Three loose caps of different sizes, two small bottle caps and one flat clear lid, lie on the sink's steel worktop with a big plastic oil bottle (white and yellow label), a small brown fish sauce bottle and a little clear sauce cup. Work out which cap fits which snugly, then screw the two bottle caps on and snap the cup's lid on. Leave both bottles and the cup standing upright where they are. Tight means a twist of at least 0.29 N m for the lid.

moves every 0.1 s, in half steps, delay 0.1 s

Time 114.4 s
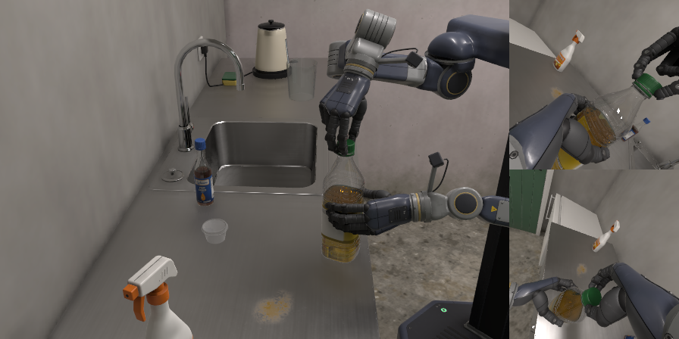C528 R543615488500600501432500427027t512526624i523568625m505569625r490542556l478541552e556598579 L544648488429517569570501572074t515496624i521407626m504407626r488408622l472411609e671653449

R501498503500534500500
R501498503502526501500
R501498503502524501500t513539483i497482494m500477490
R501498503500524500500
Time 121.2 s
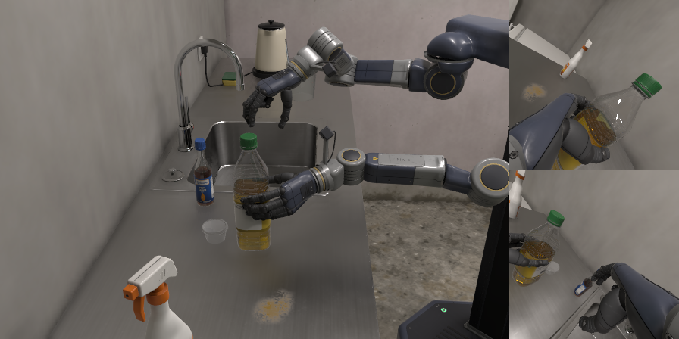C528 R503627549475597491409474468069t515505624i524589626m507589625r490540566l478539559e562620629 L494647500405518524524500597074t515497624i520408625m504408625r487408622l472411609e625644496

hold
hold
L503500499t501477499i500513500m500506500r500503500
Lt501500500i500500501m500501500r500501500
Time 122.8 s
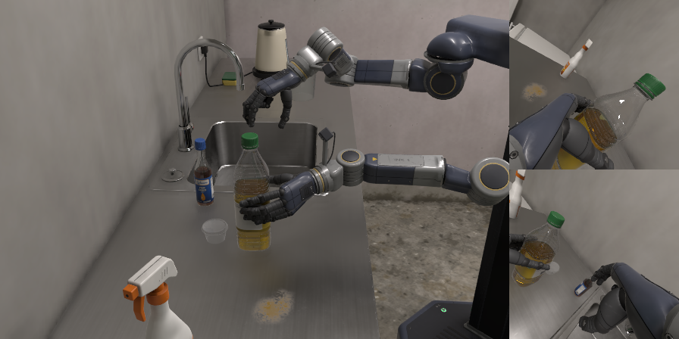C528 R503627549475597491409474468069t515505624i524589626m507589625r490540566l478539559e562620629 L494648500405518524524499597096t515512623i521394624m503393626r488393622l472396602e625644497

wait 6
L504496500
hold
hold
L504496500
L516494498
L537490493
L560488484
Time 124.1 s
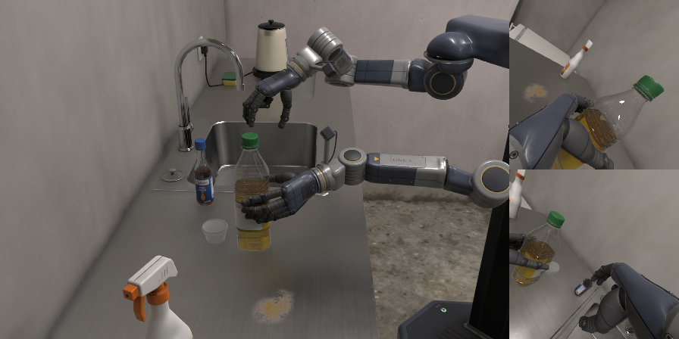C528 R503627549475597491409474468069t515505624i524589626m507589625r490540566l478539559e562620629 L497647499405518524524499597096t515512623i521394624m503393626r488393622l472396602e627648493

L578484481
L585480479
L586476482e551544455
L582472482e547534460
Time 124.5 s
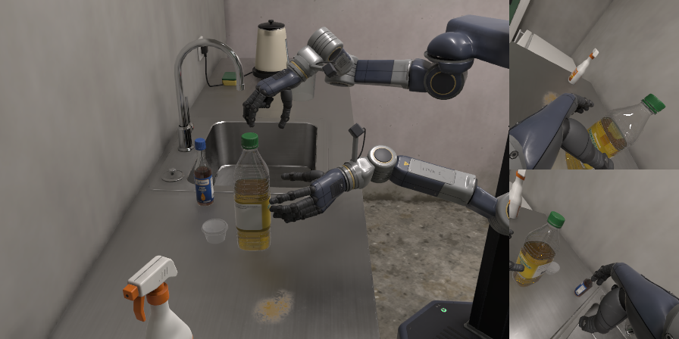C528 R503627549475597491409474468069t515505624i524589626m507589625r490540566l478539559e562620629 L512644495404518524524499597096t515512623i521394624m503393626r488393622l472396602e635657485

L577466483e544528470
L568466485e535520477
L551472490e526514482
L533482493e514508491
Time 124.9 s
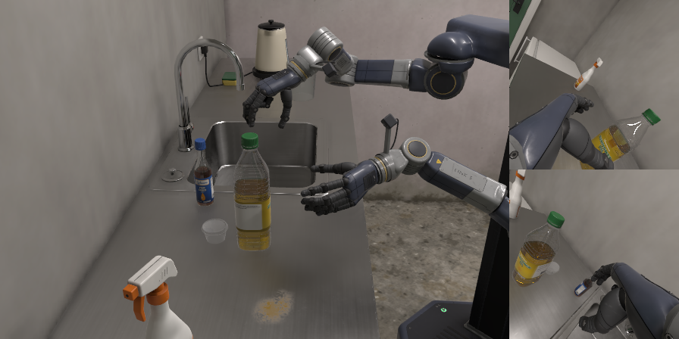C528 R503627549475597491409474468069t515505624i524589626m507589625r490540566l478539559e562620629 L527637491405518524524499597096t515512623i521394624m503393626r488393622l472396602e645664478

L516492498e506502496
hold
hold
hold
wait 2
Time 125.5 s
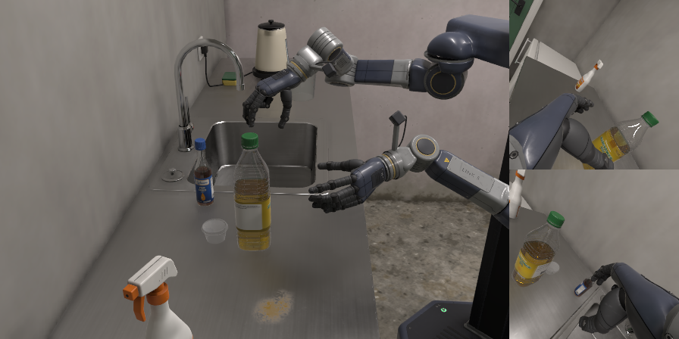C528 R503627549475597491409474468069t515505624i524589626m507589625r490540566l478539559e562620629 L530636491405518524524499597096t515512623i521394624m503393626r488393622l472396602e647665476

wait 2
R504494500 L503496499
R504484500e499486497 L503484499e498484499
R503468499e499470497 L503468499e498468499
R502454501e499458497 L504454500e497458501
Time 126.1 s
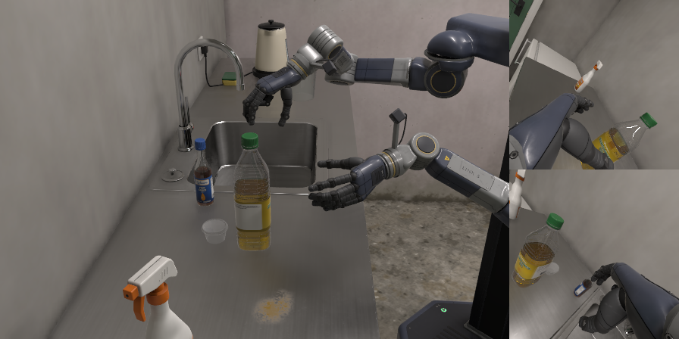C528 R503624549475597491409474468069t515505624i524589626m507589625r490540566l478539559e562619629 L530633491405518524524499597096t515512623i521394624m503393626r488393622l472396602e647664476

R504446500e498454495 L504446500e496454500
R504448500e498456495 L504448501e496454500
R504454500e499458497 L504456501e498456499
R503460499e499460497 L502460501e500458500
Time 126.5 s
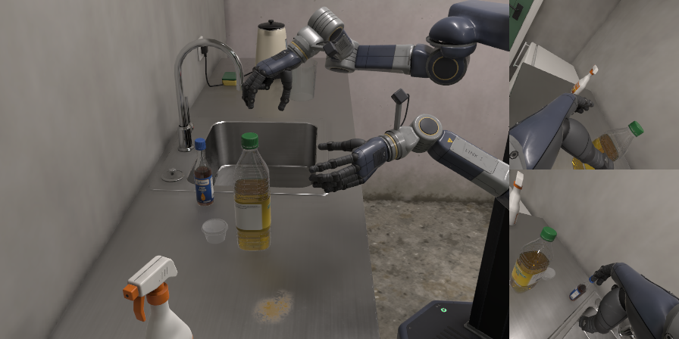C528 R503614549475597491409474468069t515505624i524589626m507589625r490540566l478539559e562609629 L530623491405518524524499597096t515512623i521394624m503393626r488393622l472396602e646654476

R503458499e499460497 L503458499e500458500
R504460500e500462500 L504460500e500458500
R504468500e502466501 L504470500e504462501
L504486500
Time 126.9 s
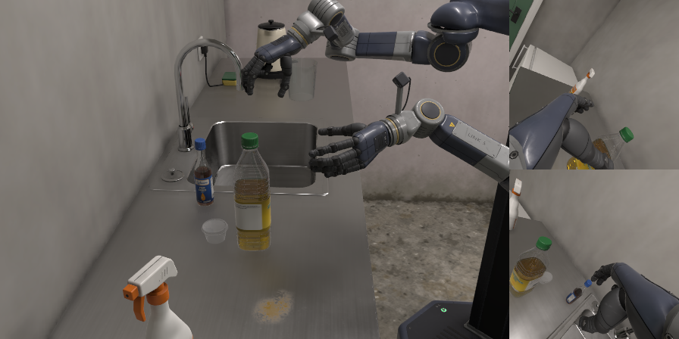C528 R503605549475596491409474468069t515505624i524589626m507589625r490540566l478539559e562598629 L530614491405518524524499597096t515512623i521394624m503393626r488393622l472396602e647643476

hold
hold
R502496501
hold
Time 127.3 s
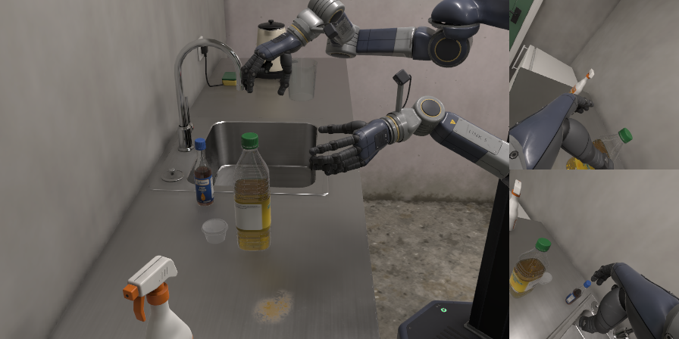C528 R503605549475597491409474468069t515505624i524589626m507589625r490540566l478539559e562598629 L530614491405518524524499597096t515512623i521394624m503393626r488393622l472396602e647643476

L504496500
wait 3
Rt500499500i500502500
Rt500495500i499506500m499503500r500499505l501500501
Rt500490501i498511500m499509501r499502527l501498514
Rt500486499i497513499m498514500r496528551l499510538
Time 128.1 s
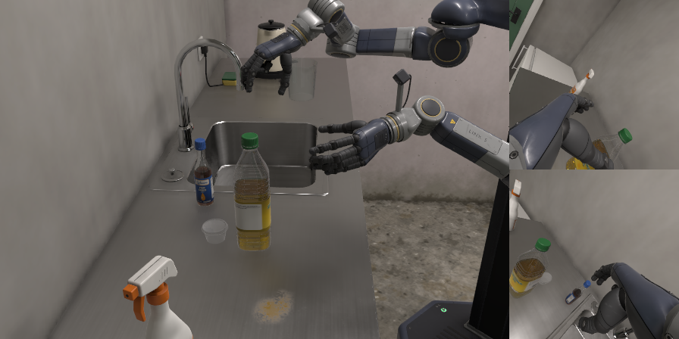C528 R503604549475597491409474468074t515502624i523593626m506590625r490539569l479539560e562598629 L530613491405518524524499597096t515512623i521394624m503393626r488393622l472396602e647643476

Rt500488498i498507499m498514499r497558549l494542547
Ri499506498m499509499r499558528l492562529
Ri500503499r500541505l494551506
Rm500501500r501518498l499525494
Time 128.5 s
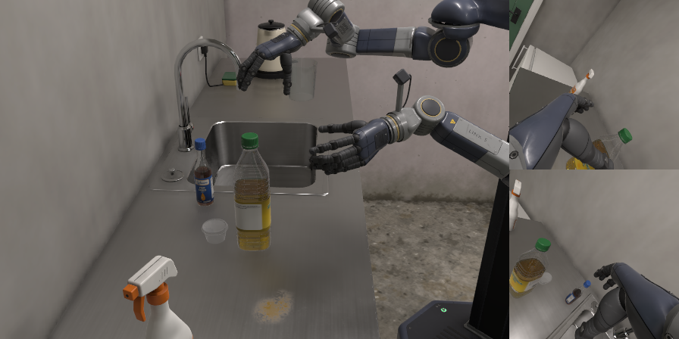C528 R503604549475597491409474468096t515488623i521604624m504606625r487594624l473586609e562598629 L530613491405518524524499597096t515512623i521394624m503393626r488393622l472396602e647643476

Rr500508498l500509496
hold
hold
Rl500503499
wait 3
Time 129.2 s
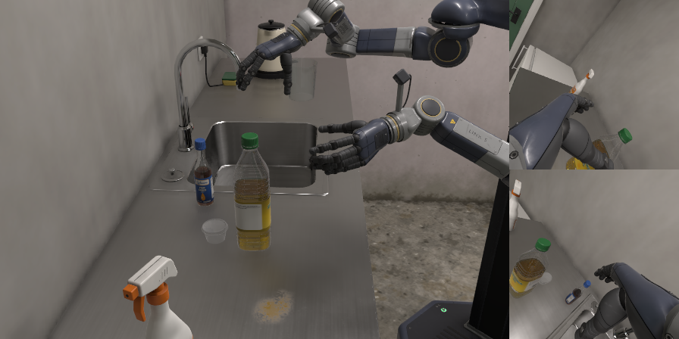C528 R503604549475597491409474468096t515488623i521606624m504606625r488607621l472603603e562598629 L530613491405518524524499597096t515512623i521394624m503393626r488393622l472396602e647643476

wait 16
R497512503489506502500t500506501i500495501m500497500r500497500l500498501 L524490494
R490530509475514503500t500517501i500485501m500489500r500489500l500491504 L547482488
R484546513464522503500t500515501i500485501m500487500r500488500l500490505 L568474483
R477556515457528505500t500507500i500495500m500488500r500488500l500495502 L582470482e542518480
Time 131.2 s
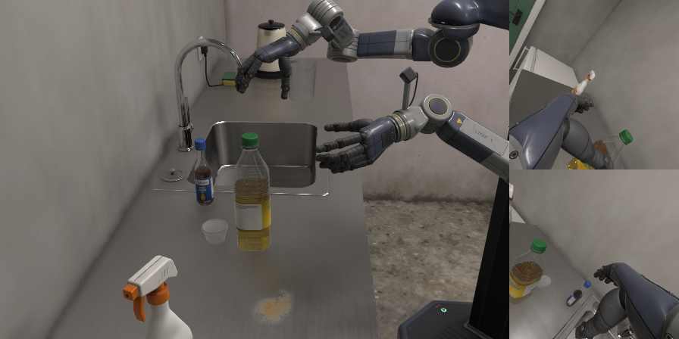C528 R502608550474595484408470475091t515494624i521599625m504602625r488602621l473599605e564603631 L534612489405518524524499597096t515512623i521394624m503393626r488393622l472396602e650644475

R475562516452530507500t500503500i500497500m500495500r500495500l500498501 L587468480e544516480
R475566514450530507500m500496500r500496500 L581472480e540514485
R475568514450530507500 L564478484e530512490
R475568516452532507500 L545484489e520506493
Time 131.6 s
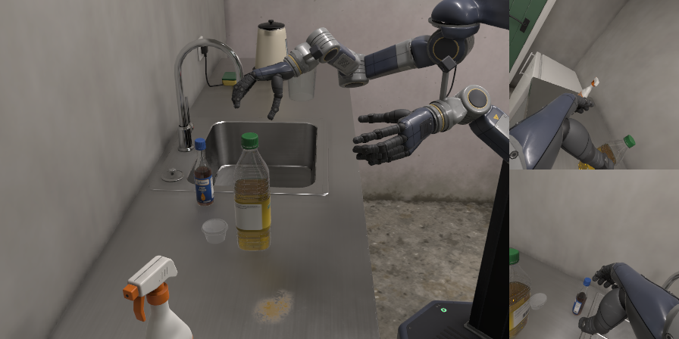C528 R495621552463584459407463507072t515504624i521590625m504591625r488591621l473591609e573625633 L552605485404517524524499597096t515512623i521394624m503393626r488393622l472396602e659648471

R473568515450532507500 L524490494
R473568513450532507500e564592450 L509496499
R474568512450532507500e563580443
R475566514450532507500
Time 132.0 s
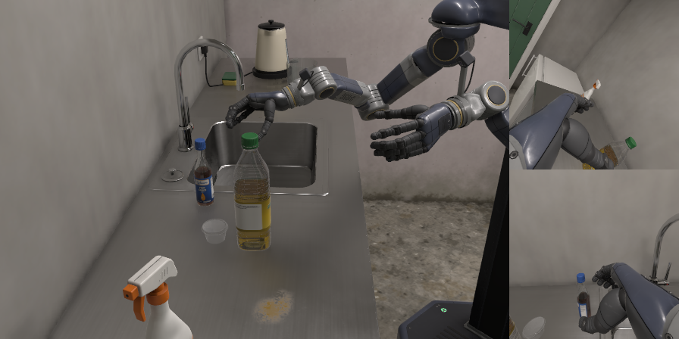C528 R488637555445559441417469546070t515504624i521590625m504589625r488590621l473591608e590652621 L558603483405518524524499597096t515512623i521394624m503393626r488393622l472396602e662649470

R476568512450532507500
R475568510453530506500
R468562499459526506500
R460552487468522505500
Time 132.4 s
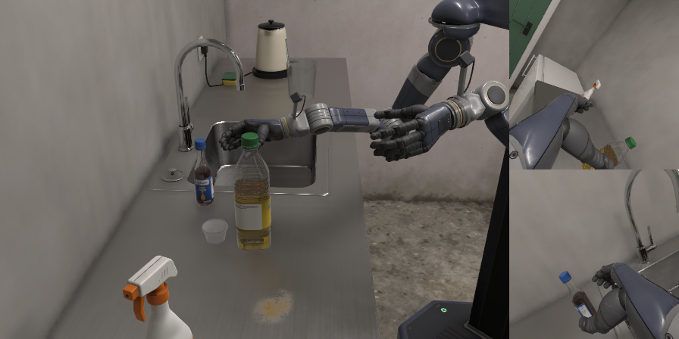C528 R482650557431537438429485569070t515504624i521590625m504589625r488590621l473591608e599661610 L558603483405518524524499597096t515512623i521394624m503393626r488393622l472396602e662649470

R460534476481512504500e467490470
R465514474
R480502484
hold
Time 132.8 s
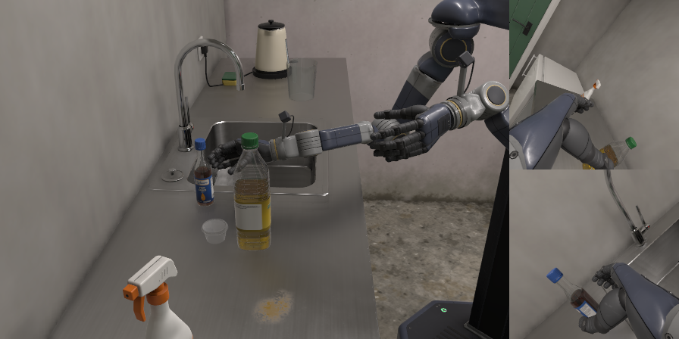C528 R472658553424526440437495577070t515504624i521590625m504589625r488590621l473591608e594660602 L557603483405518524524499597096t515512623i521394624m503393626r488393622l472396602e662649470

hold
R502494501
hold
hold
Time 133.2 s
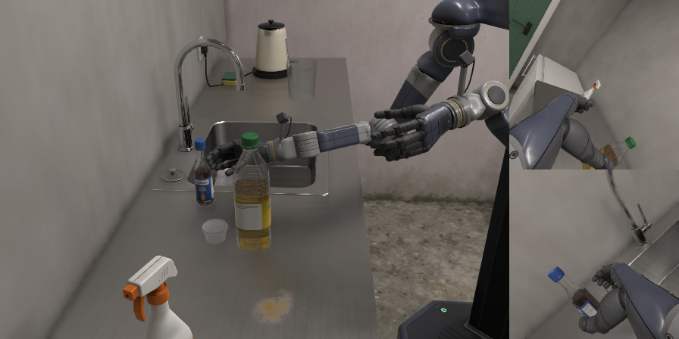C528 R472658552424526440437495577070t515504624i521590625m504589625r488590621l473591608e593659602 L558603484405518524524499597096t515512623i521394624m503393626r488393622l472396602e662649470

hold
hold
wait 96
R501500498
R482506485
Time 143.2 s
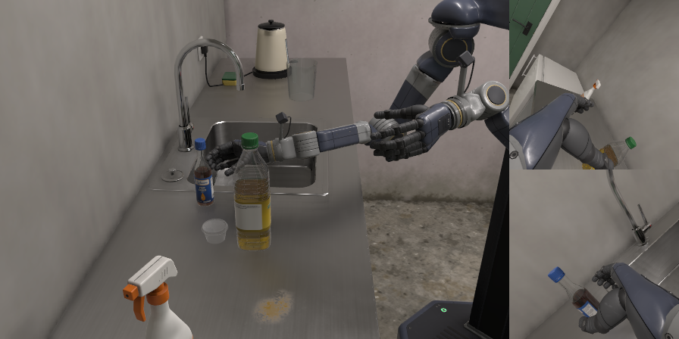C528 R471658552424526440437495577070t515504624i521590625m504589625r488590621l473591608e593659602 L558603483405518524524499597096t515512623i521394624m503393626r488393622l472396602e662649470

R464510471t500505500i500496500m500496500r500496500l500496501
R459512467t500513500i500488500m500488500r500488500l500488501
R465512469501502498500t500513500i500488500m500488500r500488500l500488500
R481506482t500512500i500488500m500488500r500488500l500490499
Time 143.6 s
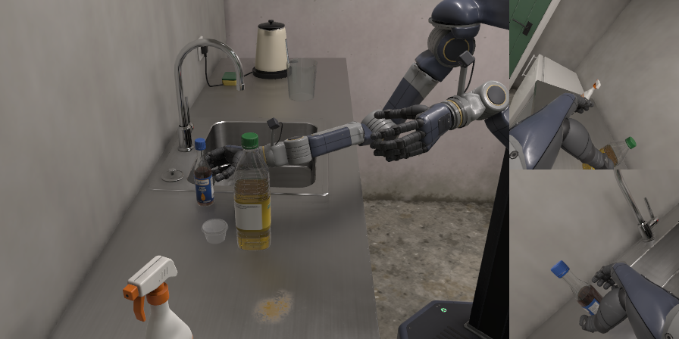C528 R465660547424526440437495577061t515509624i521585625m504585625r488585621l473586610e586656598 L558603483405518524524499597096t515512623i521394624m503393626r488393622l472396602e662649470

Rt500510500i500491500m500488500r500488500l500490500
R504498501t500509500i500502500m500488500r500488500l500489500
Rt501505499i500497499m500500499r500499500l500497500
R503498499t502524494i499489497m500498498r500497499
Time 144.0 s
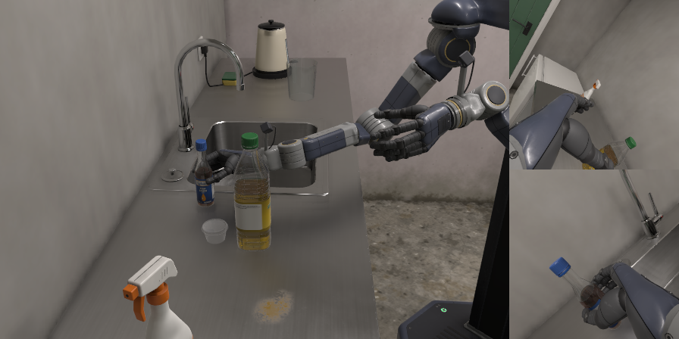C528 R462661545424526441438495578041t515517625i521574626m504572626r487572622l473571609e583654596 L558603484405518524524499597096t515512623i521394624m503393626r488393622l472396602e662649470

Rt503539486i499479495m500494496
Rt503540485i499479495m500490497r501494499
R504498501t503540485i500476494m500487497l500499500
Rt502539485l500498500
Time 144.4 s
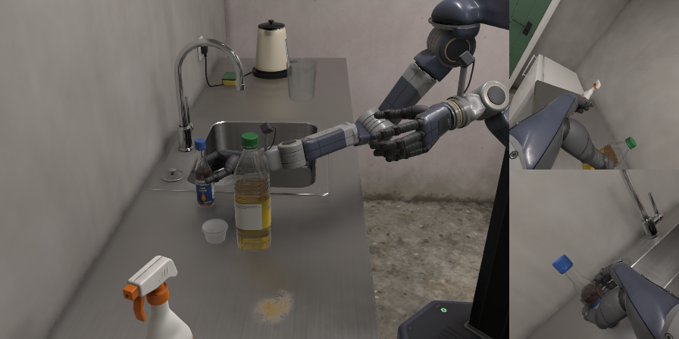C528 R462661545424526441437495578038t516521624i521575625m504574625r487573622l473572609e583654596 L558603483405518524524499597096t515512623i521394624m503393626r488393622l472396602e662649470

hold
hold
hold
hold
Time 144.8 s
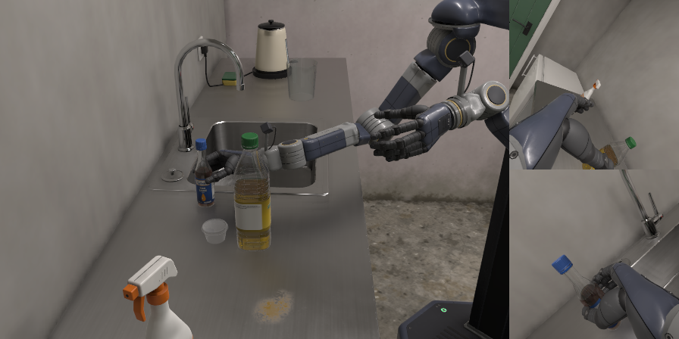C528 R462661545424526441437495578037t516521624i522574625m504573625r488573622l473570609e583654596 L558603483405518524524499597096t515512623i521394624m503393626r488393622l472396602e662649470

hold
hold
hold
hold
hold
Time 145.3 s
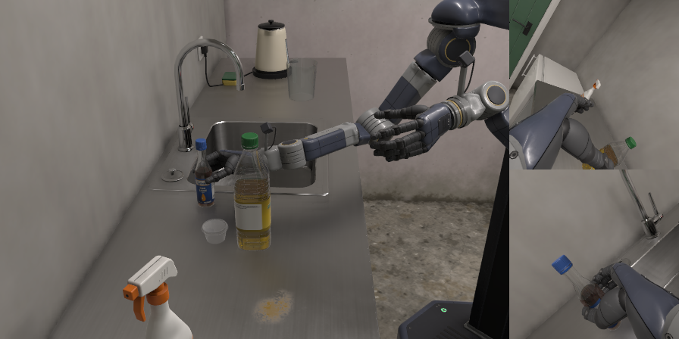C528 R462661545424526441437495578037t516521624i522573625m504573625r488572622l473570609e583654596 L558603483405518524524499597096t515512623i521394624m503393626r488393622l472396602e662649470

Rt501540484r500494498
hold
hold
hold
hold
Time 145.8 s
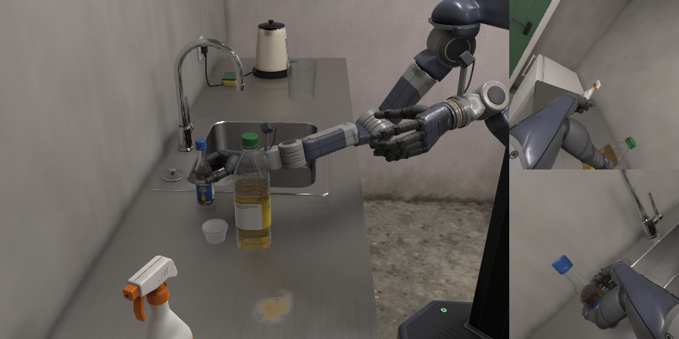C528 R462661545424526441437495578037t516521624i522573625m504573625r487572621l473570609e583654596 L558603483405518524524499597096t515512623i521394624m503393626r488393622l472396602e662649470

hold
R505480498
R512464492500496500500e496496509
R529466475499486502500e505504515
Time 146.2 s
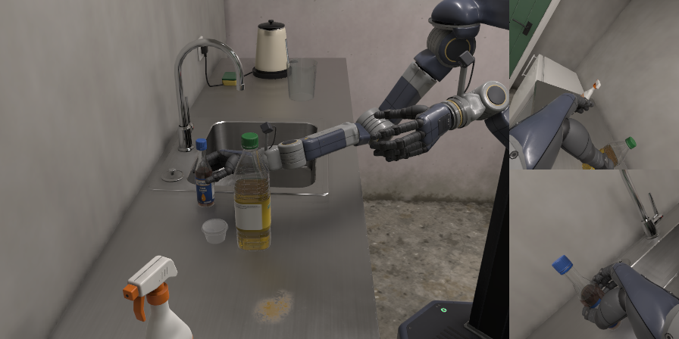C528 R462661545424527441438495578037t515521624i522573625m504574625r487573621l473570609e583654596 L557603483405518524524499597096t515512623i521394624m503393626r488393622l472396602e662649470

R548482458499480502500e517512513
R556492449499476502500
R554492448499474502500
R554496448500476500500
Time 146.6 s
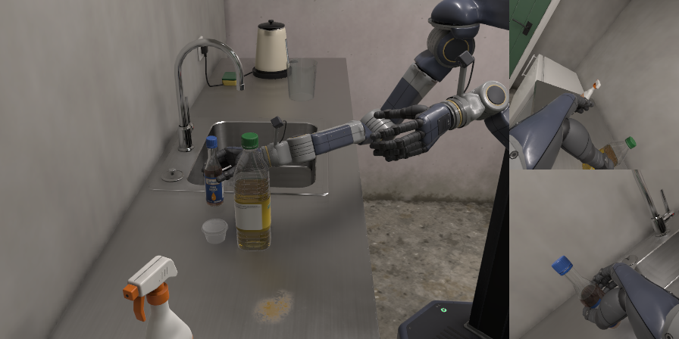C528 R472657535434526429426495567037t515521624i522573625m504574625r487573621l473570609e588657599 L558603484405518524524499597096t515512623i521394624m503393626r488393622l472396602e662649470

R550498453500478500500
R540504464499482502500
R529514475499488502500e507502505
R516520487500494500500e504502500
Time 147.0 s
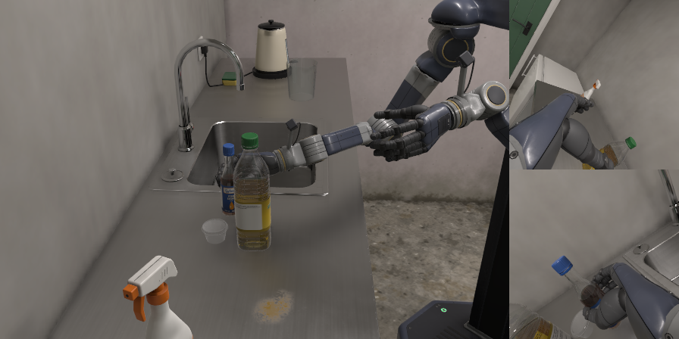C528 R481657526444526421418495556037t515521624i522573625m504574625r487573621l473570609e591658600 L558603483405518524524499597096t515512623i521394624m503393626r488393622l472396602e662649470

R507524498e507504494
R504516500t501540484m501487496r501494499
hold
hold
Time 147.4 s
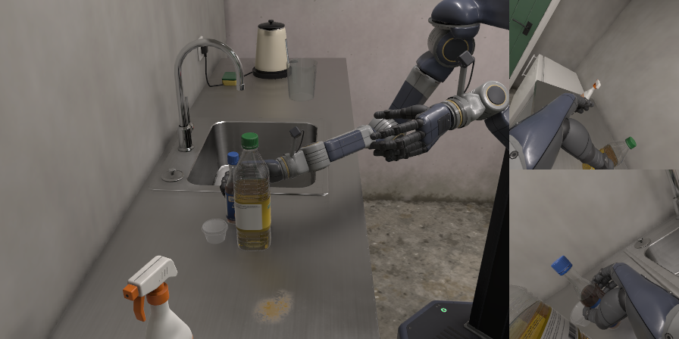C528 R482661524446525419416495554037t515521624i522573625m504574625r487573621l473570609e592659600 L558603483405518524524499597096t515512623i521394624m503393626r488393622l472396602e662649470

hold
hold
hold
hold
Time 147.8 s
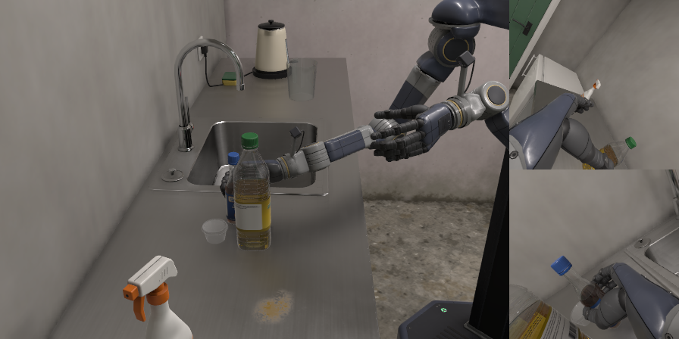C528 R483661524446525419416495554037t515521624i522573625m504574625r488573622l473570609e592659600 L558603483405518524524499597096t515512623i521394624m503393626r488393622l472396602e662649470

hold
hold
hold
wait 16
R502498501500500500500
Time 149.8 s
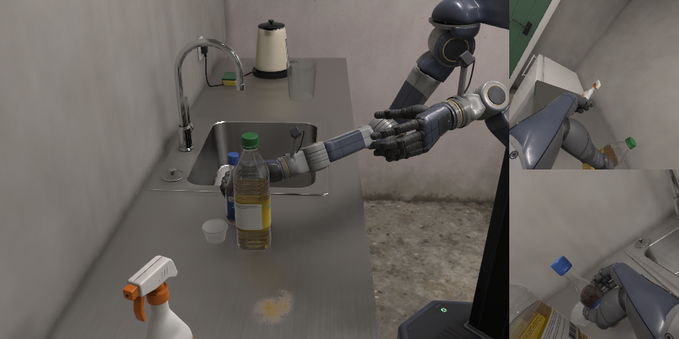C528 R483661524446525419416495554037t515521624i522573625m504574625r488573622l473570609e592659600 L558603483405518524524499597096t515512623i521394624m503393626r488393622l472396602e662649470

hold
hold
hold
hold
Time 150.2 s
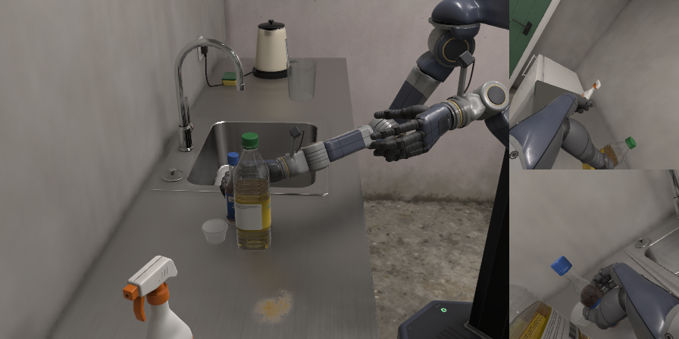C528 R482661524447526419416495554037t515521624i522573625m504574625r488573622l473570609e592659600 L558603483405518524524499597096t515512623i521394624m503393626r488393622l472396602e662649470

hold
hold
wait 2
Rt500527492i498484497m501492498r501496499
R502500501t500507499i499496500m500498500r500499500
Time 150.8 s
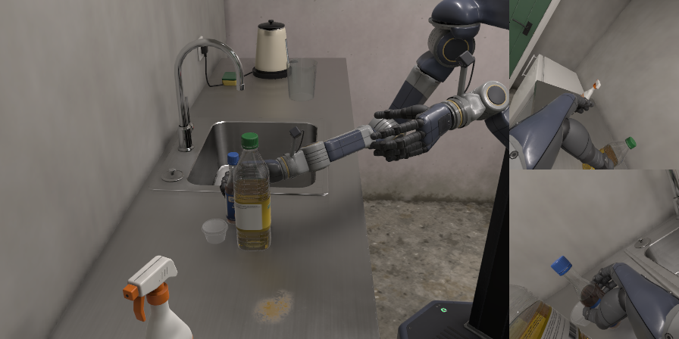C528 R482661524447526419416495554037t515521624i522573625m504574625r488573622l473570609e592659600 L558603483405518524524499597096t515512623i521394624m503393626r488393622l472396602e662649470

R502502501t500499500i500501500m500501500r500501500l500501500
Rt500498500i501502500m500502500r500503500l500503500
Rt499497500i501503500m500503500r500504500l500504500
Rt499494500i500505500m500505500r500505500l500508500
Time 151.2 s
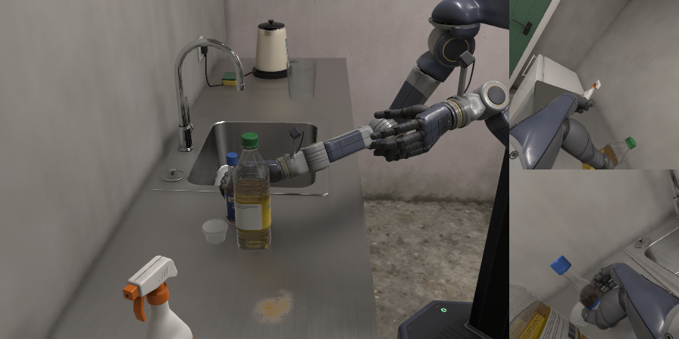C528 R482662524446526419416495554043t516518624i522576626m505576626r488575622l473572609e592659600 L558603483405518524524499597096t515512623i521394624m503393626r488393622l472396602e662649470

Rt499487500i500513500m500513500r500512500l500516500
Rt500485500i499515500m500515500r500514500l500516499
Rt500490500i499509500m500510500
hold
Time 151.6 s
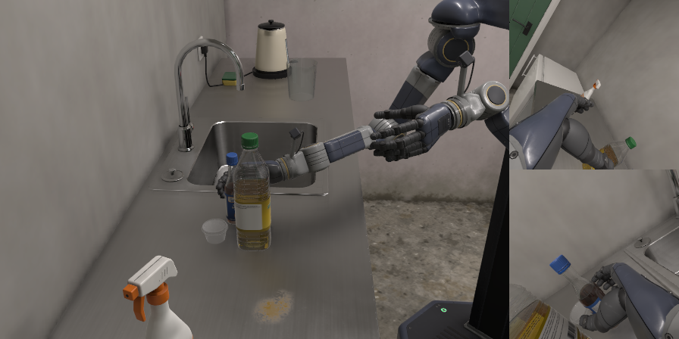C528 R482662524447526419416495554072t515503625i521591626m505591626r488590622l472590609e592659600 L558603483405518524524499597096t515512623i521394624m503393626r488393622l472396602e662649470

hold
hold
R504496501
hold
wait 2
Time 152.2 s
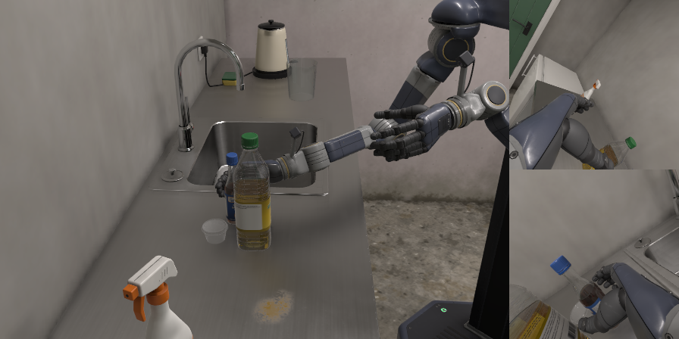C528 R483662524446526419416495554073t515502625i521591626m505591626r488591622l472591608e592659600 L558603483405518524524499597096t515512623i521394624m503393626r488393622l472396602e662649470

R504494506
R517490524
R528484543
R540478558
R547472567e546512548
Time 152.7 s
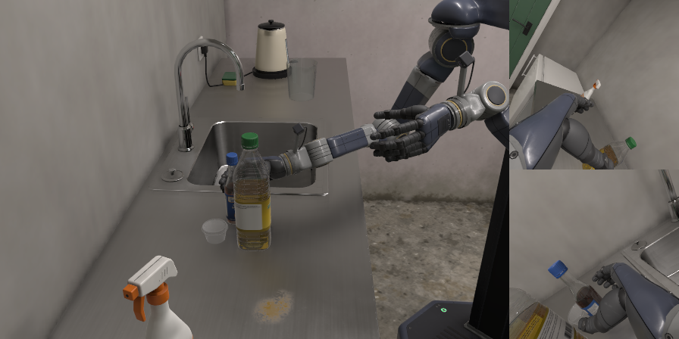C528 R485660529446526420416495554073t515502625i521591626m505591626r488591622l472591608e596661603 L557603483405518524524499597096t515512623i521394624m503393626r488393622l472396602e662649470

R548468570e547508550
R544464568e547504546
R544462564e544498542
R540464558e536496541
